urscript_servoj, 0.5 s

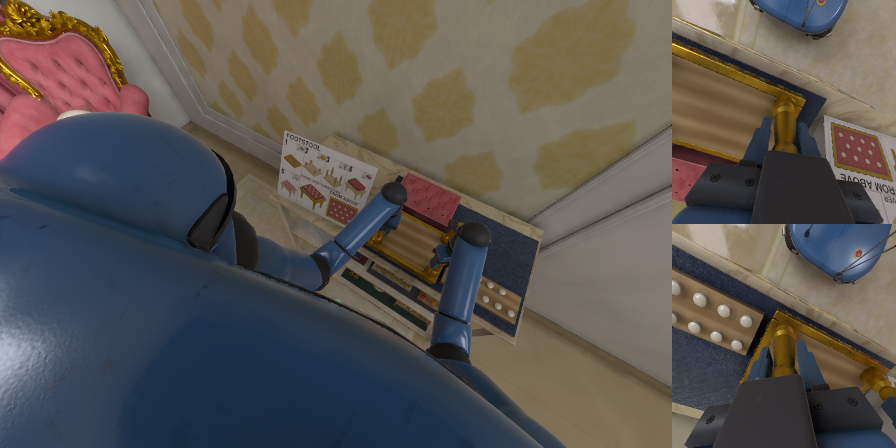R joints -14 13 95 0 -108 155, 500 -114 131, 0 -1 -100, -63 78 0, 36. L joints -13 13 95 0 -108 -154, 500 119 131, 0 0 -100, -22 98 0, 36. Torso joints 768. Base. Camera 84 37 881, 40 28 -87, 57 -82 0
servoj([-0.2395, 0.2302, 1.6503, -0.0060, -1.8822, 2.7002]) # right
rq_move(156) # right
servoj([-0.2250, 0.2250, 1.6589, 0.0011, -1.8849, -2.6926]) # left
rq_move(157) # left
set_torso([0.768])
set_base([0.000, 0.000, 0.0000])

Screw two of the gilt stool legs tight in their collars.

servoj([-0.2394, 0.2294, 1.6512, -0.0043, -1.8810, 1.5265]) # right
servoj([-0.2242, 0.2245, 1.6596, 0.0019, -1.8829, -1.5169]) # left
